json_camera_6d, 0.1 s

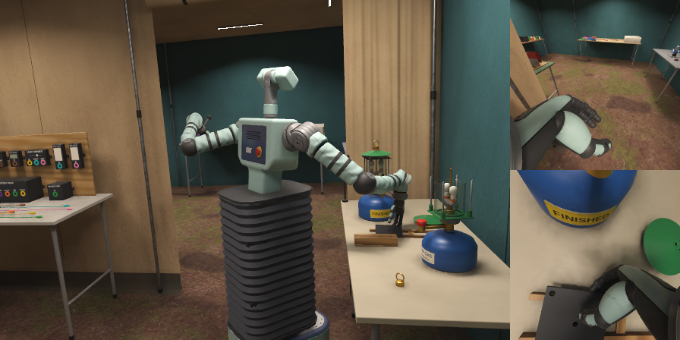R 616 241 1769, -51 81 -29, 61 58 54, 31, tips 13 18 104, 18 61 105, 3 62 106. L -251 -170 2368, 71 65 27, 40 -5 -91, 30, tips 13 -18 104, 18 -61 105, 3 -60 105. Base. Camera 638, -7 -98 -18
{"right": {"position": [0.616, 0.241, 1.769], "rotation": [-0.608, -0.098, 0.788, 0.611, 0.575, 0.544], "gripper": 0.031, "thumb": [0.013, 0.018, 0.104], "index": [0.018, 0.061, 0.105], "middle": [0.003, 0.062, 0.106]}, "left": {"position": [-0.251, -0.170, 2.368], "rotation": [0.585, -0.754, 0.297, 0.401, -0.050, -0.915], "gripper": 0.030, "thumb": [0.013, -0.018, 0.104], "index": [0.018, -0.061, 0.105], "middle": [0.003, -0.060, 0.105]}, "base": [0.000, 0.000, 0.000]}

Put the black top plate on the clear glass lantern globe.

{"right": {"position": [0.616, 0.239, 1.767], "rotation": [-0.707, -0.076, 0.704, 0.534, 0.596, 0.600], "gripper": 0.030, "thumb": [0.013, 0.018, 0.104], "index": [0.018, 0.061, 0.105], "middle": [0.004, 0.061, 0.105]}, "left": {"position": [-0.251, -0.170, 2.367], "rotation": [0.585, -0.755, 0.297, 0.400, -0.050, -0.915], "gripper": 0.030, "thumb": [0.013, -0.018, 0.104], "index": [0.018, -0.060, 0.105], "middle": [0.003, -0.061, 0.105]}, "base": [0.000, 0.000, 0.001]}
